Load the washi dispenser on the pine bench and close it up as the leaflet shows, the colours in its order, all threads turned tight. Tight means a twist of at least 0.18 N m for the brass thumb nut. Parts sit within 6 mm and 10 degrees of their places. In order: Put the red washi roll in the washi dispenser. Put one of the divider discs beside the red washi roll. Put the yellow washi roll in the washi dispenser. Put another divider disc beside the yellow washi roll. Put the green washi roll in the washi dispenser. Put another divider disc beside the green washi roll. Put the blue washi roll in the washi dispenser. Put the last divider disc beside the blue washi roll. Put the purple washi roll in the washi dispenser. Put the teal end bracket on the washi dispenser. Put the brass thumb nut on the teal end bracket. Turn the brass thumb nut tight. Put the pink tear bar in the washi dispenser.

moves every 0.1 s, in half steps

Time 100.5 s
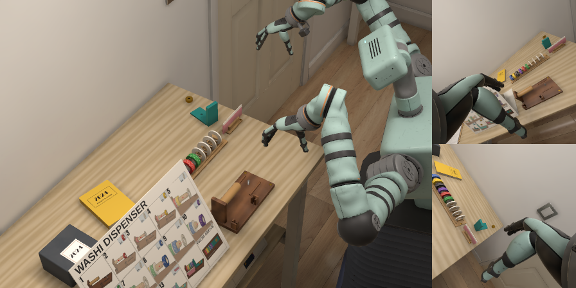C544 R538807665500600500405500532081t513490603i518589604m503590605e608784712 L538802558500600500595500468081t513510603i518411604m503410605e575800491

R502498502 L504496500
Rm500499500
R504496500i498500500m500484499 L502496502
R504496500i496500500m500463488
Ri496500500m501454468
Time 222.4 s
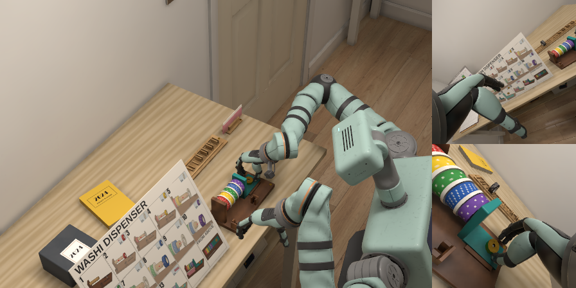C544 R516872597495600503416495555030t511517604i520560605m505559606e574832648 L521802485500600500595500468081t513510603i518411604m503410605e550807422

R477496451
R495498452t506507500
R521498477
R541496509t501501500
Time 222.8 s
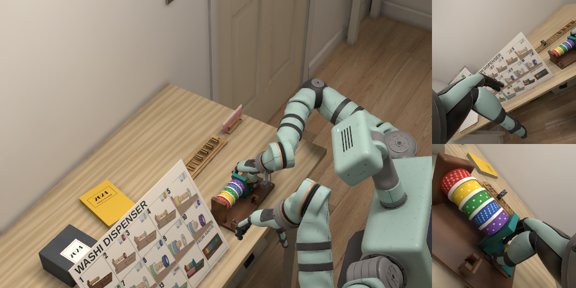C544 R515872588495600503417494555028t513519604i520560605m505559606e568830642 L520802484500600500595500468081t513510603i518411604m503410605e550807422

R543496537
R531498552t499499500m499497499
R507498544m499494498
R483498523i499495499
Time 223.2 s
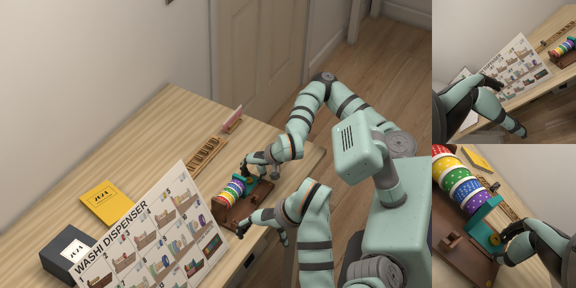C544 R520872597495600503416494555029t513519604i520561605m505560605e576830650 L520802485500600500595500468081t513510603i518411604m503410605e550807422

R467496492i500498500
R462498464e456514465
R477498451e455508461
R495498454t506507500m500501500
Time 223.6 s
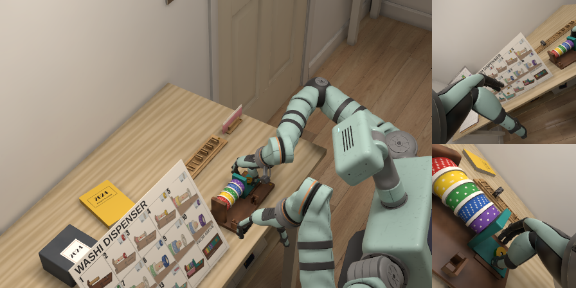C544 R513872592496600503417495555032t510515604i520559605m505559605e570832644 L520802485500600500595500468081t513510603i518411604m503410605e550807422

R523496478
R543496507t501502500
R540496535
R529498552m500496499
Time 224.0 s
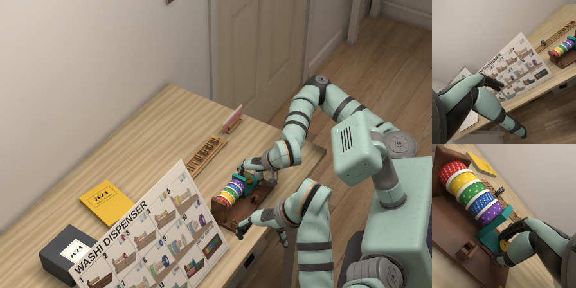C544 R519872592495600503416494555031t513519604i521561606m506566606e572829646 L520802484500600500595500468081t513510603i518411604m503410605e550807422

R509498546m499493499
R486498525
R465496492m500499500
R462498464t500499500
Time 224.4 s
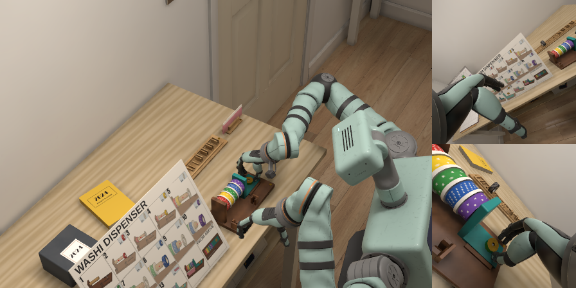C544 R516872597496600503416495555028t511518604i520559605m505559605e574831648 L521802485500600500595500468081t513510603i518411604m503410605e550807422

R477498451t502501500m500501500
R495498454t506506500
R521498479e491500491
R541496507
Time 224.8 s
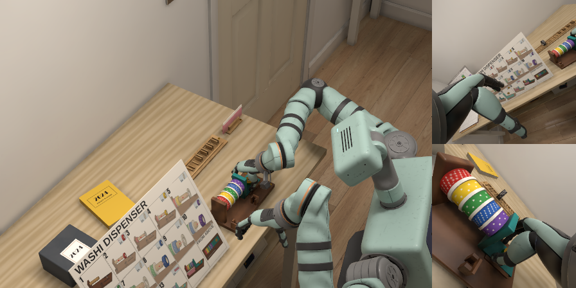C544 R515872588495600503417494555028t513519605i520559605m505560605e568830642 L520802484500600500595500468081t513510603i518411604m503410605e550807422

R542496535
R531498552
R509498546m499493499
R484496525m500497500
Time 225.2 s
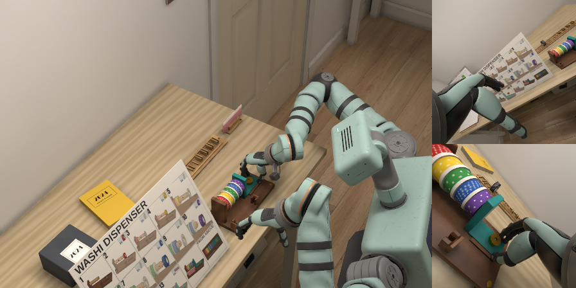C544 R520872597495600503416494555029t513519605i520561606m505560605e576831650 L520802485500600500595500468081t513510603i518411604m503410605e550807422

R465496492m500499500
R462500464
R477498451t502501500m500501500
R495498454t506507500
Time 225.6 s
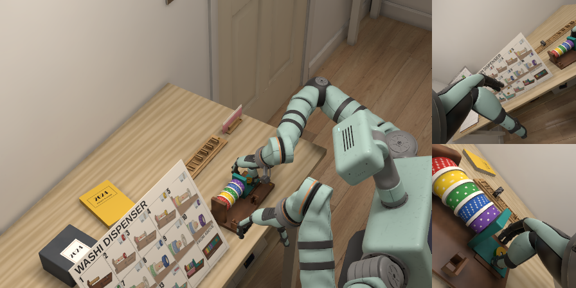C544 R513872592496600503416495555031t511516605i520559605m505559605e570831644 L520802485500600500595500468081t513510603i518411604m503410605e550807422

R523498478
R541496507t500501500
R542496535e534508534
R531498552
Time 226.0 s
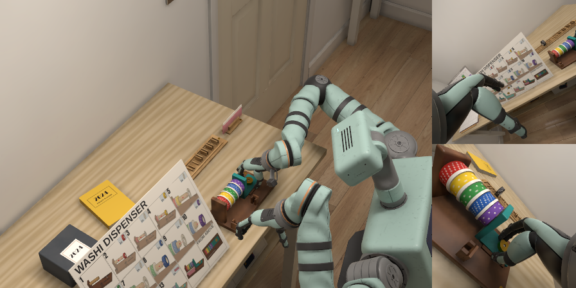C544 R519872592495600503416494555032t513519605i521561606m506566607e572830646 L520802484500600500595500468081t513510603i518411604m503410605e550807422

R507498546m499493499
R484496525m500497499
R467498492m500499500
R462498464
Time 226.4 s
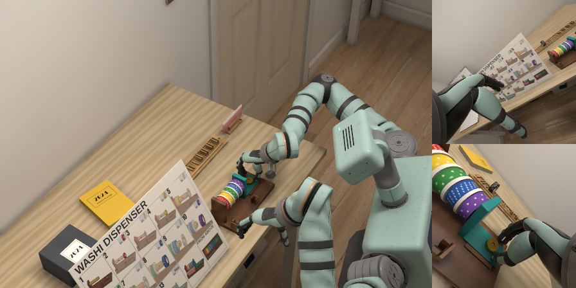C544 R516872597496600503416495555029t511518605i520559605m505559605e574832648 L521802485500600500595500468081t513510603i518411604m503410605e550807422

R477496451
R497498454t506506500
R521498479t504505500
R541496507t501502500
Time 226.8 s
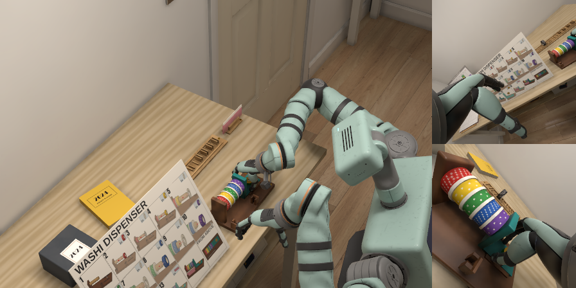C544 R515872588495600503417494555028t513519605i520559605m505559606e569830642 L520802484500600500595500468081t513510603i518411604m503410605e550807422

R542496535
R529498548t499500500
R504498524m499492498
R482496493500496500500m500497499e483522491
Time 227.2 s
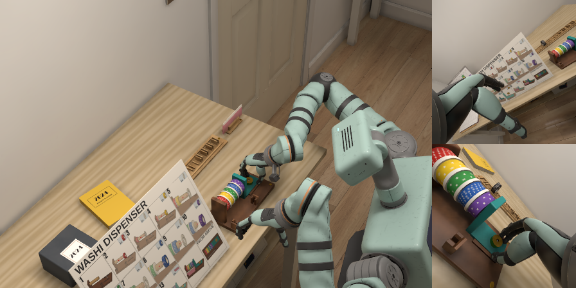C544 R519872595495600503416494555029t513519605i521562606m505560606e575830648 L520802485500600500595500468081t513510603i518411604m503410605e550807422

R481496485500468498500i499496500
R491498493498436496500i499498500m500501500
R500498502498414496500i500500499
R504498504500404496500i500501500
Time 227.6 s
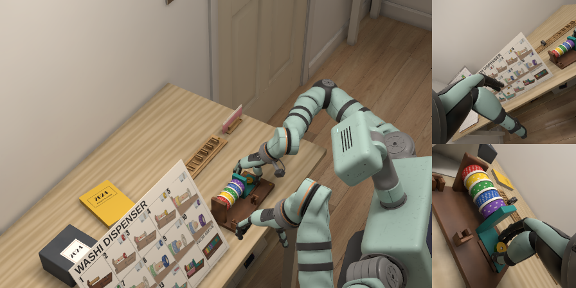C544 R517872593498600500401498515027t512519605i520558605m505559605e579841653 L520802485500600500595500467081t513510603i518411604m503410605e550807422

R502496504500414496500
R500496502500432498500
R500496500500460500500
hold
